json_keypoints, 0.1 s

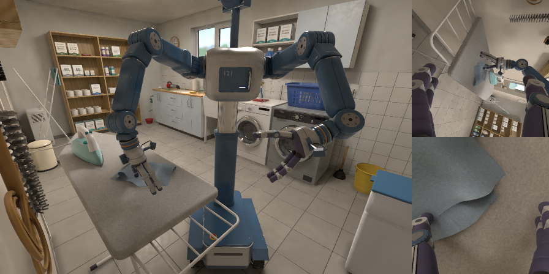R 559 -362 904, -6 20 -98, 73 68 9, 126, tips 0 -81 143, 12 89 139, -12 89 139. L 651 37 1052, 5 -91 -40, 1 -40 92, 126, tips 0 76 146, 12 -74 147, -12 -74 147. Camera 1152 -136 1296, -94 -1 -34, -1 100 0
{"right": {"points": [566.4, -386.0, 1021.6, 505.8, -411.7, 897.4, 612.5, -312.8, 910.9], "thumb": [0.0, -80.5, 142.8], "index": [11.5, 89.5, 138.6], "middle": [-11.5, 89.4, 138.9]}, "left": {"points": [644.8, 146.9, 1100.4, 651.7, 7.8, 1118.9, 649.9, 66.6, 985.2], "thumb": [0.0, 75.6, 145.6], "index": [11.5, -74.0, 146.6], "middle": [-11.5, -74.0, 146.6]}}

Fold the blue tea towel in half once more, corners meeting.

{"right": {"points": [565.1, -395.9, 1020.8, 505.1, -421.4, 896.4, 611.6, -322.3, 910.5], "thumb": [0.0, -80.6, 142.7], "index": [11.5, 89.6, 138.5], "middle": [-11.5, 88.9, 139.2]}, "left": {"points": [645.2, 146.3, 1100.3, 652.1, 7.2, 1118.8, 650.3, 66.1, 985.1], "thumb": [0.0, 75.2, 145.0], "index": [11.5, -73.5, 146.6], "middle": [-11.5, -73.5, 146.6]}}
